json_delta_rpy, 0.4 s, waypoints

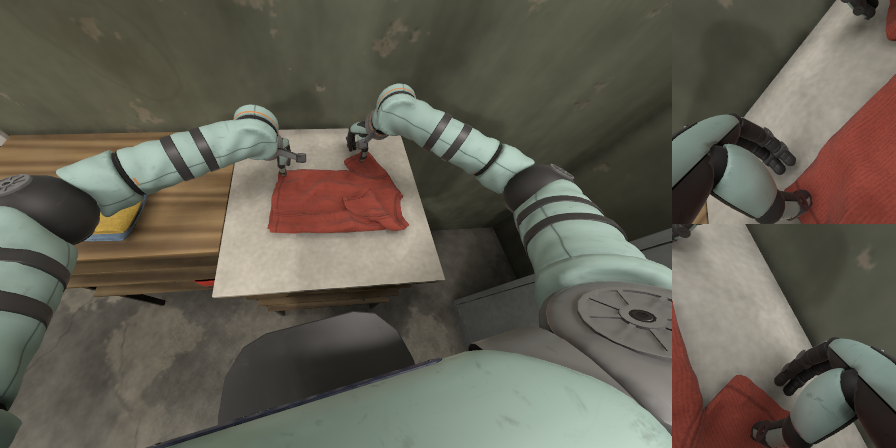R 597 -208 25, -5 -1 -100, 96 27 -6, 37, tips 13 14 105, 18 64 105, 4 64 105. L 585 -4 23, -5 2 -100, -97 25 6, 27, tips 13 -21 104, 18 -59 105, 3 -61 106. Base. Head -14 52. Camera 154 -19 485, 45 -15 -88, -24 -97 4

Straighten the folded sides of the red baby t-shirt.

{"right": {"position": {"x": -0.2, "y": 0.4, "z": -10.9}, "rotation": {"roll": -0.1, "pitch": -0.3, "yaw": 0.0}, "index": {"index_x": 0.0, "index_y": -0.2, "index_z": 0.3}, "middle": {"middle_x": -0.5, "middle_y": -0.1, "middle_z": -0.5}}, "left": {"position": {"x": -2.6, "y": 0.2, "z": -10.4}, "rotation": {"roll": -0.1, "pitch": -0.4, "yaw": 0.0}, "grip": 0.40, "thumb": {"thumb_x": -0.5, "thumb_y": 3.4, "thumb_z": 0.1}, "index": {"index_x": 0.0, "index_y": -2.1, "index_z": 0.3}, "middle": {"middle_x": 0.0, "middle_y": -0.6, "middle_z": 0.5}}, "base": {"forward": 0.0, "left": -0.2, "turn_left": 0.0}, "head": {"pan": 0.0, "tilt": -0.1}}
